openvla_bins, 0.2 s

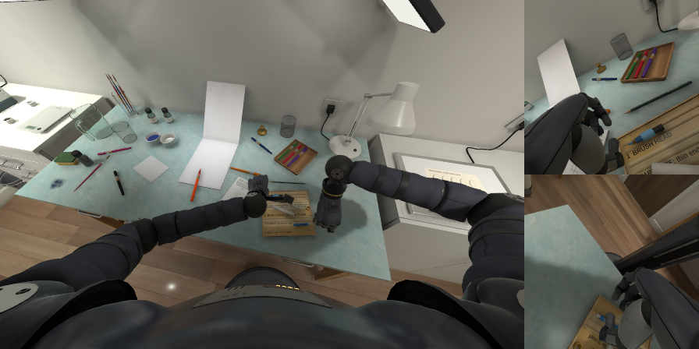R 216 150 621, -7 36 93, 5 93 -36, 10, tips 17 29 106, 18 65 108, 6 44 74, -10 40 66, -21 39 60. L 14 67 726, 13 38 91, 3 92 -39, 11, tips 17 -29 106, 18 -65 108, 6 -43 74, -10 -40 66, -21 -39 60. Base. Head 0 55. Camera 700, 0 -57 -82

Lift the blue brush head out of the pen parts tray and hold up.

128 128 128 128 127 127 29 128 128 128 128 128 128 128 128 128 128 128 128 128 128 128 128 128 128 128 128 128 28 128 128 128 128 128 128 128 128 128 128 128 128 128 128 128 128 128 128 128 128
